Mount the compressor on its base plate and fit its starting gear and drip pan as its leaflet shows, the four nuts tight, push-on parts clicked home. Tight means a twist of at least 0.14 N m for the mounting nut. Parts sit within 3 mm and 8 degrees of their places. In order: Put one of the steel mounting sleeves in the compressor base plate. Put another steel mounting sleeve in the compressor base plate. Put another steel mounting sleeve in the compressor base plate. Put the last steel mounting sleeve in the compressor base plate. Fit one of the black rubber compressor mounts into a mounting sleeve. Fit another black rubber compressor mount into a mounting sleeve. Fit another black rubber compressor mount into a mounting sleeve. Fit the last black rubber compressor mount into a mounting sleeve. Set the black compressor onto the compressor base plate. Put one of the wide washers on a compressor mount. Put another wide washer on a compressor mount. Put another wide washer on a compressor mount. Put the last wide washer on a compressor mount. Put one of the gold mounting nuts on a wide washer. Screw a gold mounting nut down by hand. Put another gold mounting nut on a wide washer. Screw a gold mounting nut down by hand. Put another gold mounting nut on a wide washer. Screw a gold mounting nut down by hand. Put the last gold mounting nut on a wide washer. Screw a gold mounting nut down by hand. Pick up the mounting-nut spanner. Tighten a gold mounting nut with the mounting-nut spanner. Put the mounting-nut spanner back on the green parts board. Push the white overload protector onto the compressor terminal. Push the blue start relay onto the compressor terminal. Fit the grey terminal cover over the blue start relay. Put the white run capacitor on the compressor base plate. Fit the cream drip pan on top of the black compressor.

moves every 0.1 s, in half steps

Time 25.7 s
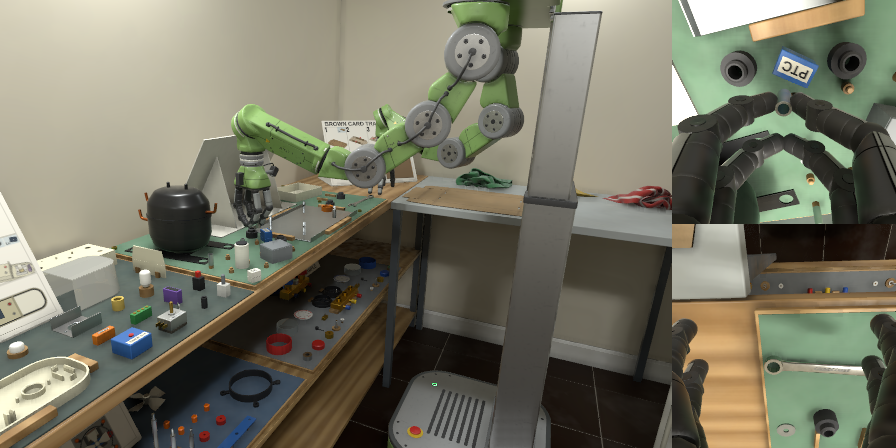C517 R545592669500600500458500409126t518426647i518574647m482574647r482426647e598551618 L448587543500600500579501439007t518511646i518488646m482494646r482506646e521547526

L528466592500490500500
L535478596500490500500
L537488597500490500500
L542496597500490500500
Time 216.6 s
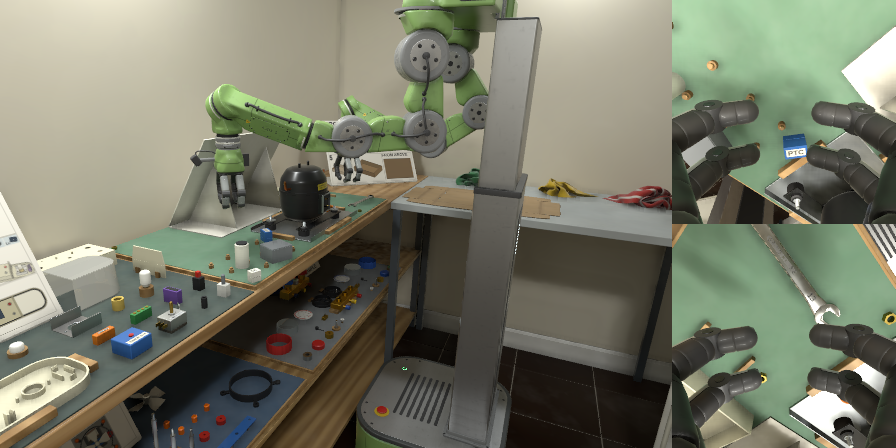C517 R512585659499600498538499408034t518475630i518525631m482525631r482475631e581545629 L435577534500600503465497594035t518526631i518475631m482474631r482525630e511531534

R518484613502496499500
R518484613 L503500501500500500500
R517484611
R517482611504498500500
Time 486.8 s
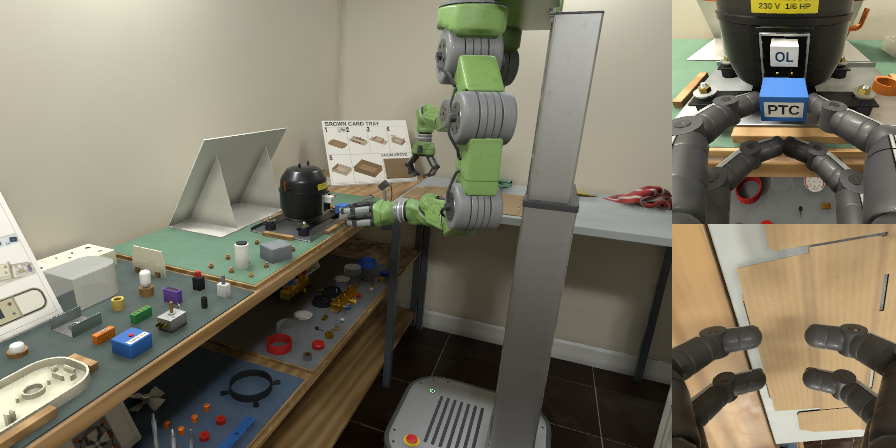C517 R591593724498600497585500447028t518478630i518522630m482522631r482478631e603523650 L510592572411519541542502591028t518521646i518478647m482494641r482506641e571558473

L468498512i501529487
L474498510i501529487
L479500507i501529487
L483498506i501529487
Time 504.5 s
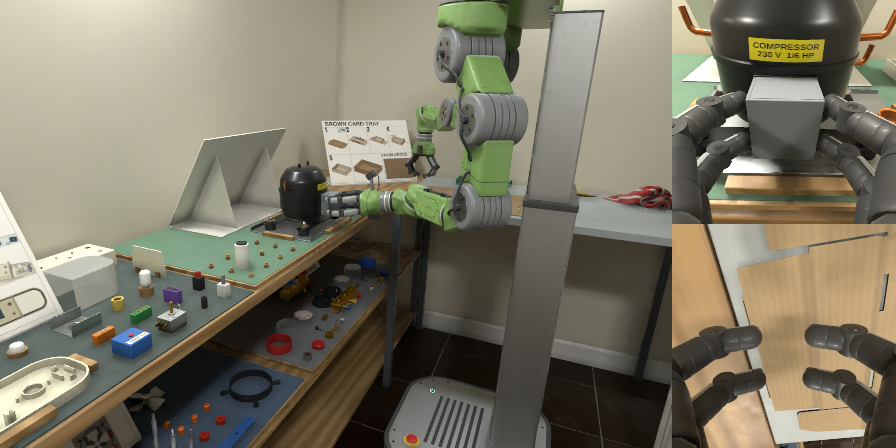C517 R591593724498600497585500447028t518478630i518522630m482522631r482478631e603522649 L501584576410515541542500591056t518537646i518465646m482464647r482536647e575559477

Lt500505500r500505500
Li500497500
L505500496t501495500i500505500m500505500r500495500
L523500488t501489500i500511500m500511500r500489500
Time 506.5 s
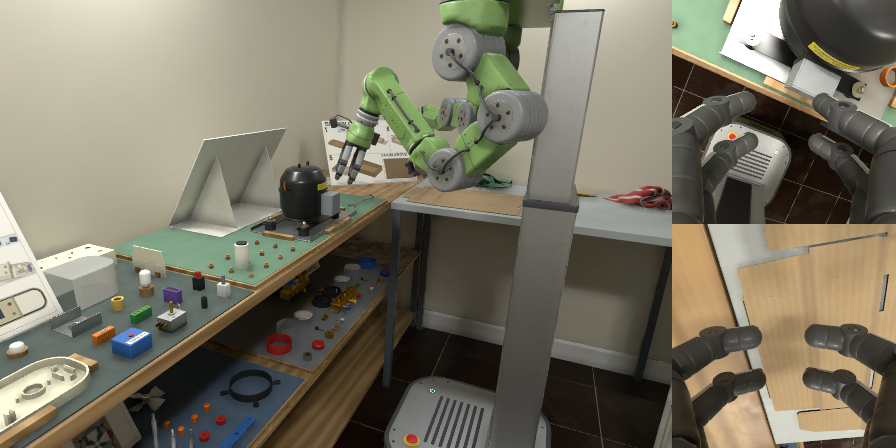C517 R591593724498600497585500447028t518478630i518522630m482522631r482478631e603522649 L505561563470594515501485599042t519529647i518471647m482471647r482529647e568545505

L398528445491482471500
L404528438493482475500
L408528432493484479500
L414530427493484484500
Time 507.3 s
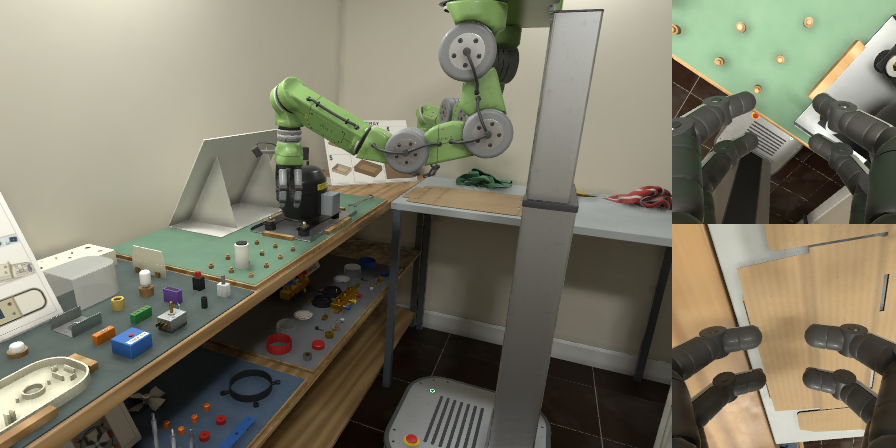C517 R591593724498600497585500447028t518478630i518522630m482522631r482478631e603522649 L469573533497600503477496597042t519529647i518471647m482471647r482529647e543536512

L432528408494488496500
L436528406495490498500
L439528404495490498500
L444526405497490499500
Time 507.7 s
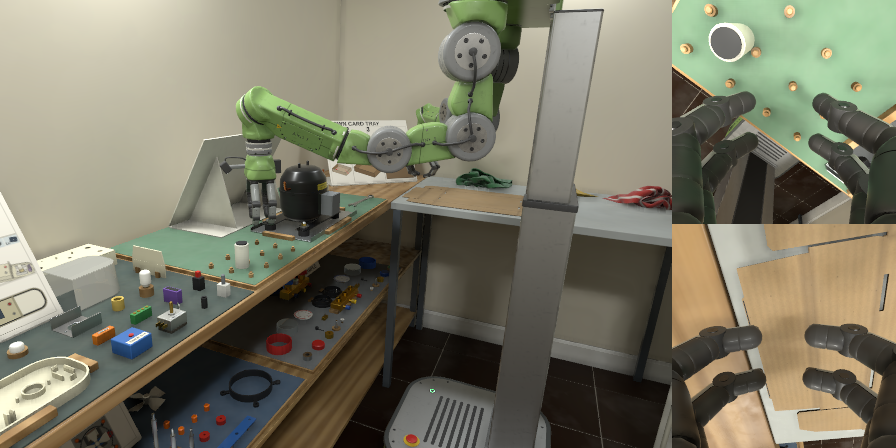C517 R591593724498600497585500447028t518478630i518522630m482522631r482478631e603522649 L456579514501600501469499595042t519529647i518471647m482471647r482529647e531535508

L450524408498492501500
L462520425497494503500
L474512448497496503500
L488506473
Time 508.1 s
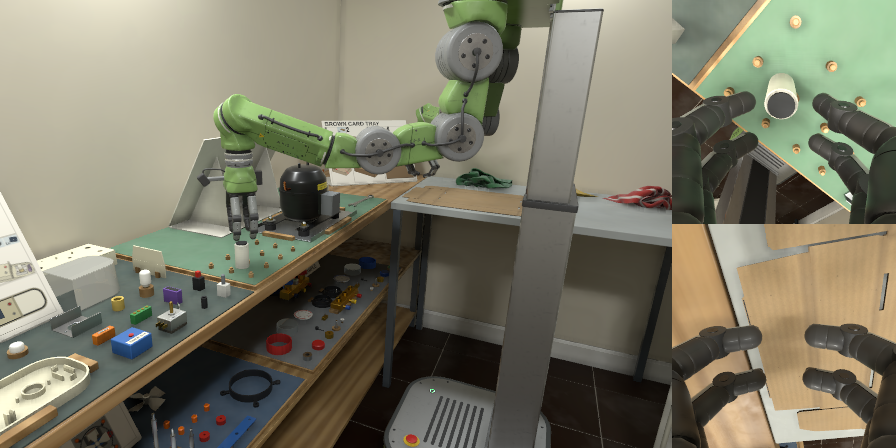C517 R591592723498600497585500447028t518478630i518522630m482522631r482478631e603522649 L448582500501600501466499594042t519529647i518471647m482471647r482529647e524535502

hold
L501502497
hold
L501504497
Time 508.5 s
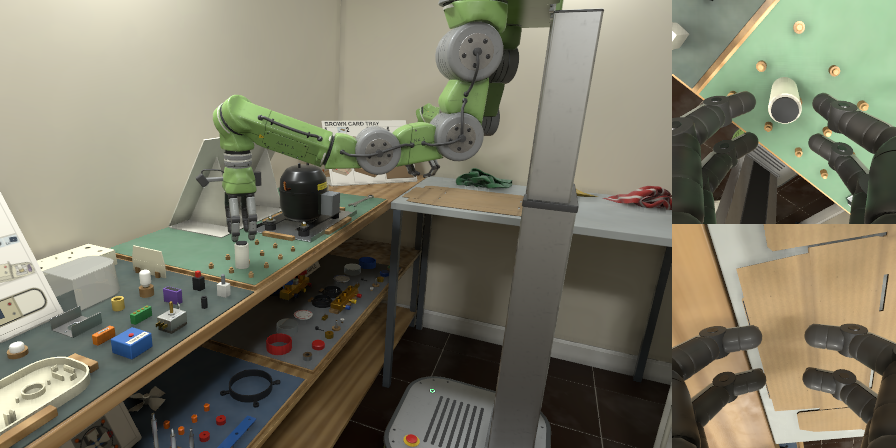C517 R591593724498600497585500447028t518478630i518522630m482522631r482478631e603522649 L448582500500600501466499594042t519529647i518471647m482471647r482529647e524535502

L502520499
L500538500498498501500
L500544500
L500538500499500503500
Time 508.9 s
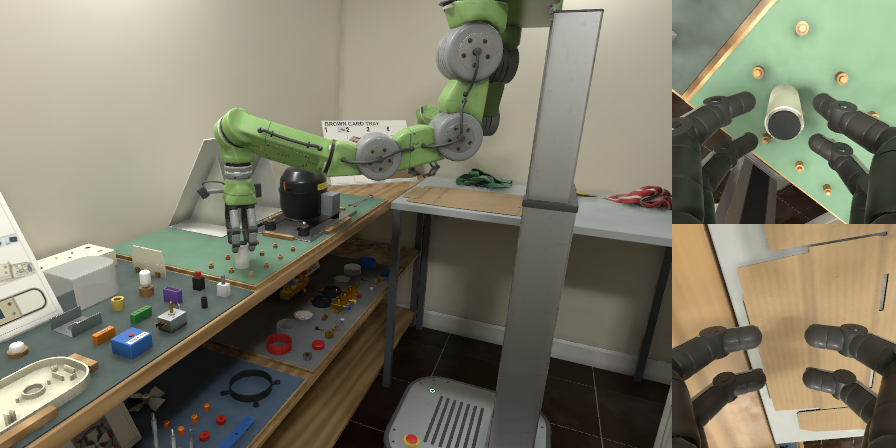C517 R591593724498600497585500447028t518478630i518522630m482522631r482478631e603522649 L448590500500600500465500594042t519529647i518471647m482471647r482529647e524538502

L502520499
hold
hold
Lt500496500i500503500m500503500r500496500
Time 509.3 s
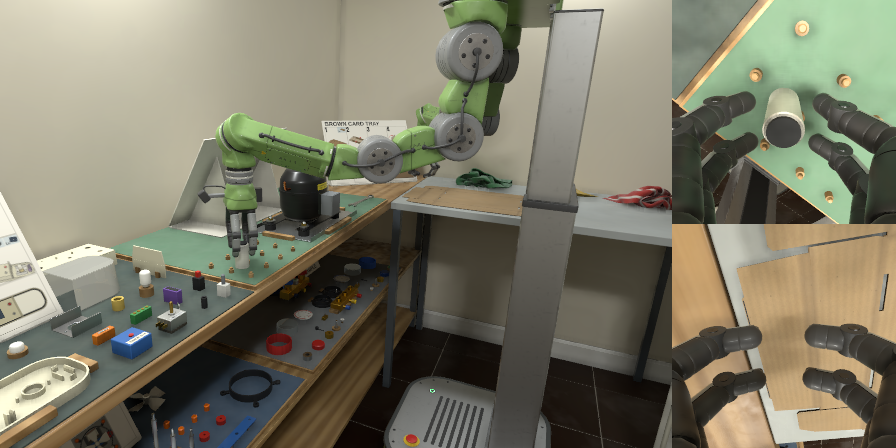C517 R591592724498600497585500447028t518478630i518522630m482522631r482478631e603522649 L448592500499600500465500594042t519529647i518471647m482471647r482529647e525540503

Lt500495500i500505500m500505500r500495500
Lt500495500i500505500r500495500
Lt500495500i500505500m500505500r500495500
Lt500495500i500505500m500505500r500495500
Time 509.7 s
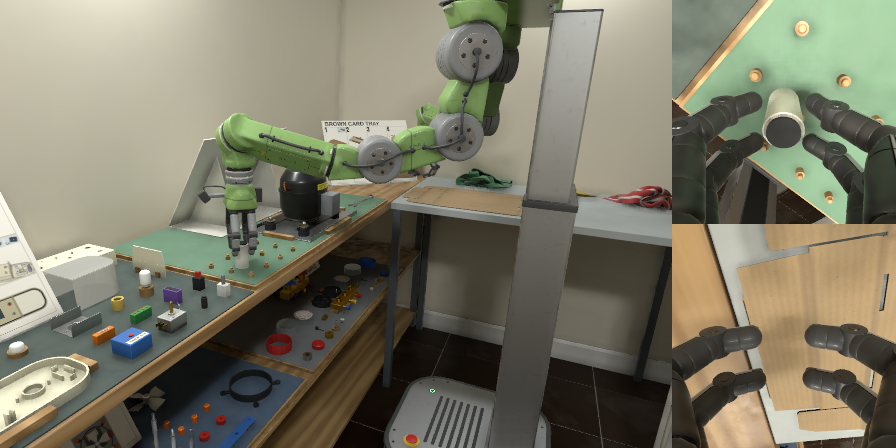C517 R591593724498600497585500447028t518478630i518522630m482522631r482478631e603522649 L448592500499600500465500594030t519522647i518476647m482476647r482523647e525540503

Lt500495500i500505500m500505500r500495500
Lt500495500i500505500m500505500r500495500
L501500497t500495500i500505500m500505500r500495500
Lt500495500i500505500m500505500r500495500
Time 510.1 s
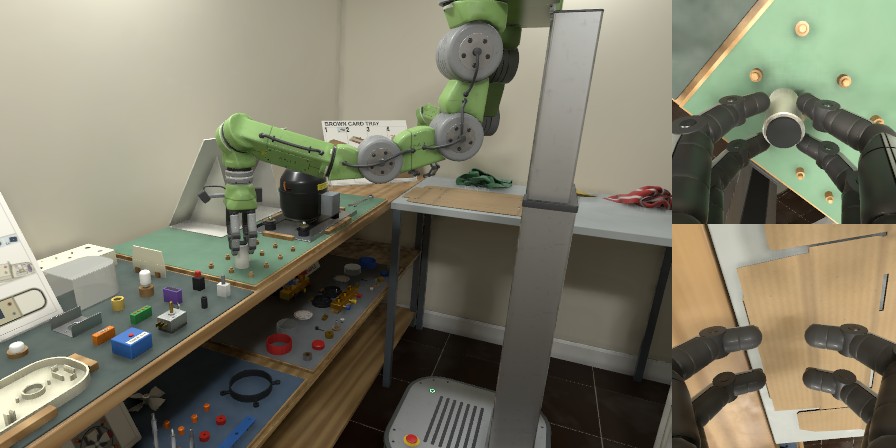C517 R591593724498600497585500447028t518478630i518522630m482522631r482478631e603522649 L448592500499600500465500594018t519516647i518482647m482482647r482517647e525540503

Lt500495500i500505500m500505500r500495500
Lt500495500i500505500m500505500r500495500
Lt500495500i500505500m500505500r500495500
Lt500494500i500505500m500501500r500497500
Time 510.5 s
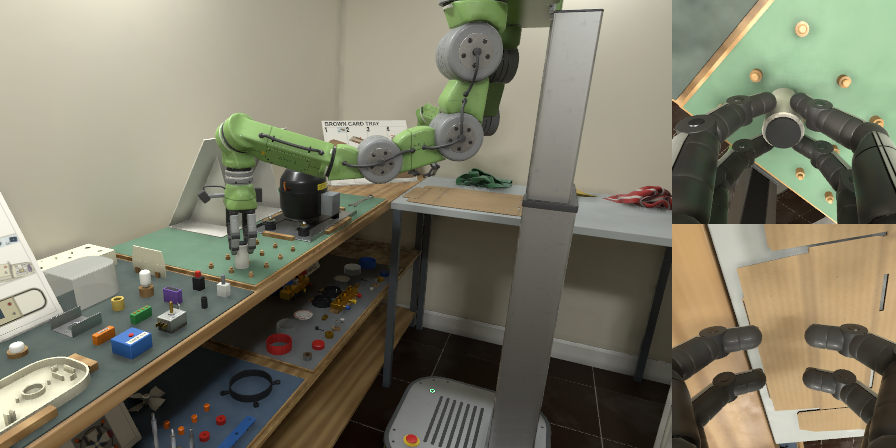C517 R591593724498600497585500447028t518478630i518522630m482522631r482478631e603522649 L448592500499600500465500594009t519511647i518486647m482486647r482514647e525540503

Lt500494499i500500499m500500499r500500499
Li500502499m500503499r500497499
Lt500492496i500512495m500514495r500487495
Lt500486492i500523490m500523490r500478490
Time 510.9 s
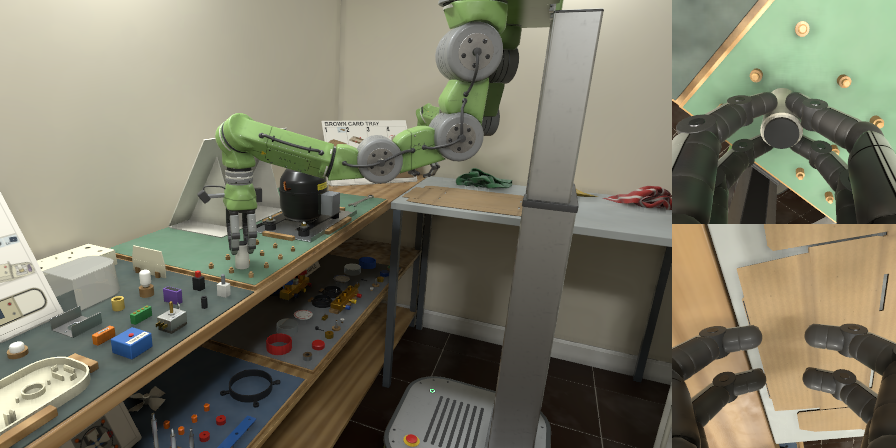C517 R591593724498600497585500447028t518478630i518522630m482522631r482478631e603522649 L448592500499600500465500594004t519508647i518488646m482487647r482511646e525540503

Lt499482490i500528486m500529486r500473486
Lm500527486
Lt499489495i500518492m500518492r500482492
hold
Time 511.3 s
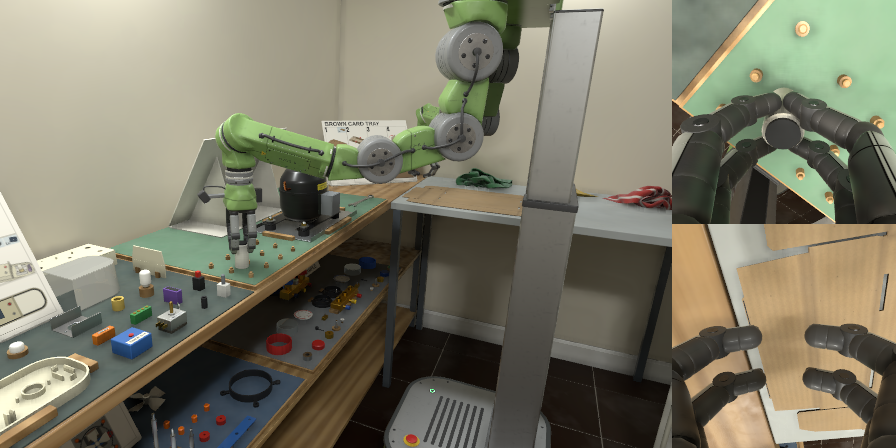C517 R591593724498600497585500447028t518478630i518522630m482522631r482478631e603522649 L448592500499600500465500594001t520507646i518490646m482489646r482510646e525540503

hold
hold
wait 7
L500480500
L501464508500498500500
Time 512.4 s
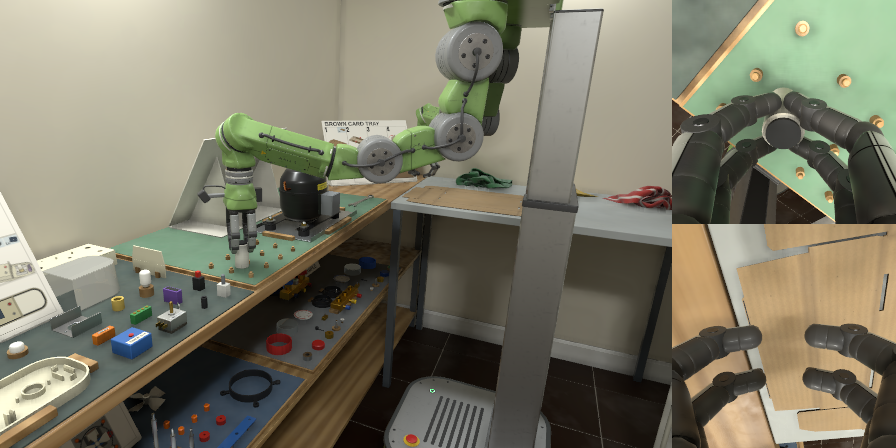C517 R591593724498600497585500447028t518478630i518522630m482522631r482478631e603522649 L448590500499600500465500594001t520507646i518490646m482489646r482510646e525539503

L501454532500496500500
L502452558501492497500
L501448576501490497500
L501448585500490500500t499487494i500519491m500520491r500480491
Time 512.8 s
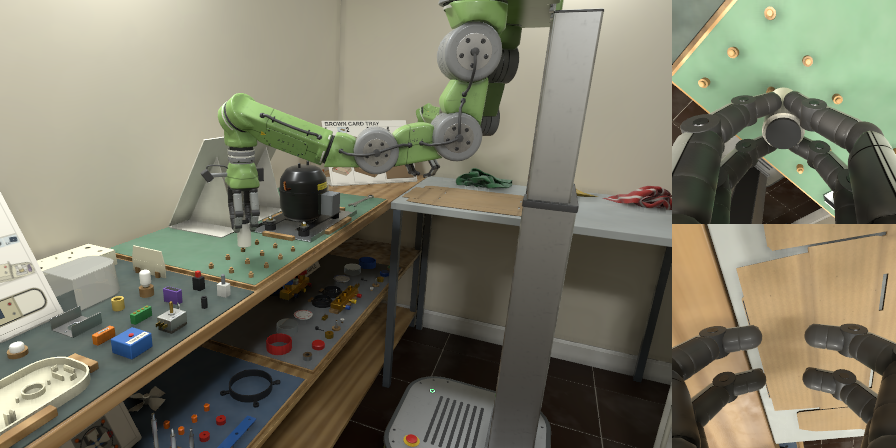C517 R591592724498600497585500447028t518478630i518522630m482522631r482478631e603522649 L448580511500600500460500592001t520507646i518490646m482489646r482510646e523535507

L502450587500490500500t499488494i500518491m500518491r500482491
L502454582502490499500
L502462563502492499500
L502472543
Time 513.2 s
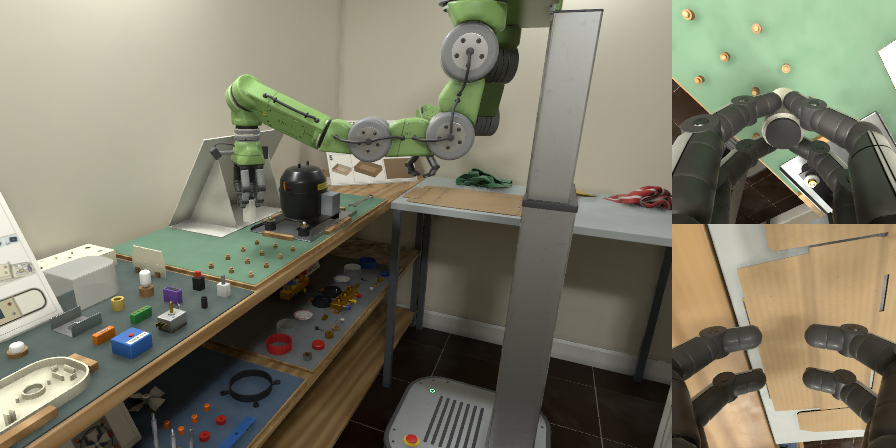C517 R591593724498600497585500447028t518478630i518522630m482522631r482478631e603522649 L448571529500600500454500589001t520507646i518490646m482489646r482510646e521530514

L502486519502498499500
L502494504
hold
hold
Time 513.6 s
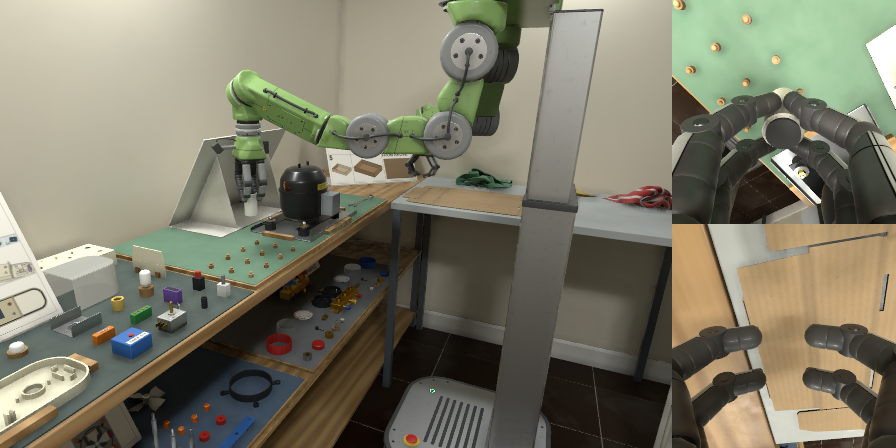C517 R591593724498600497585500447028t518478630i518522630m482522631r482478631e603522649 L448569531500600500453500588001t520507646i518490646m482489646r482510646e521528515

L501500497 B503497500
B511487500
B522475500
B530466501
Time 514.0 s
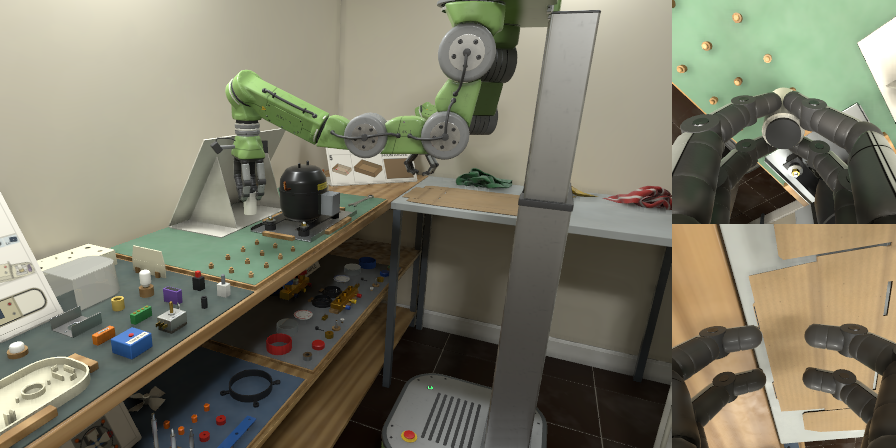C517 R589591728498600498585500447028t518478630i518522630m482522631r482478631e601522656 L447569536500600501453499588001t520507646i518490646m482489646r482510646e518528521

B533463501
B530466501
B522475500
B511488500
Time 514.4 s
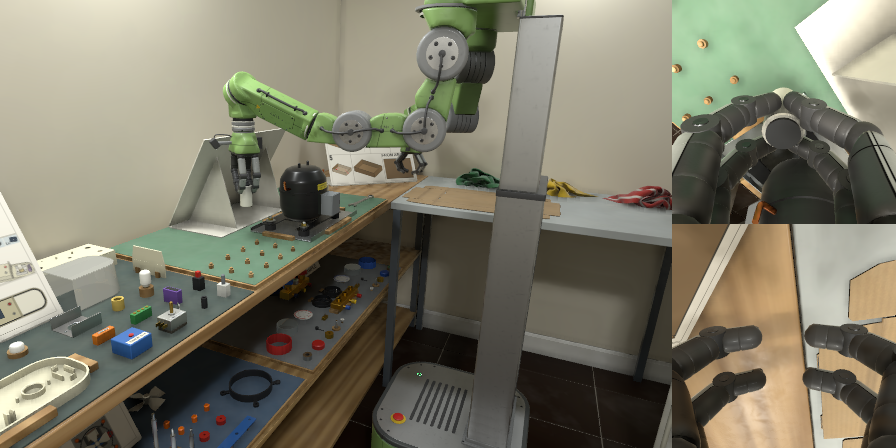C517 R582594750499600496585499448028t518478631i518522630m482522631r482478631e595522674 L440570558501600499453501588001t520507646i518490646m482489646r482510646e513528539

hold
hold
hold
hold
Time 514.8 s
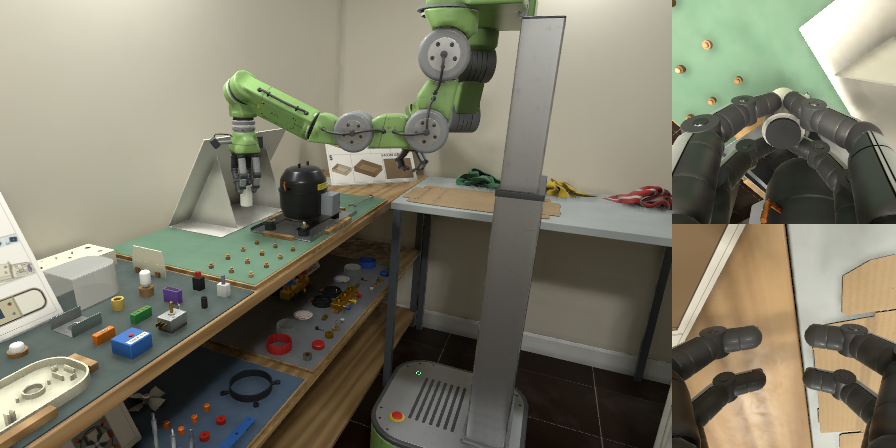C517 R583591747498600497585500447028t518478631i518522630m482522631r482478631e595522674 L441569554500600501453499588001t520507646i518490646m482489646r482510646e513529539

hold
hold
hold
hold
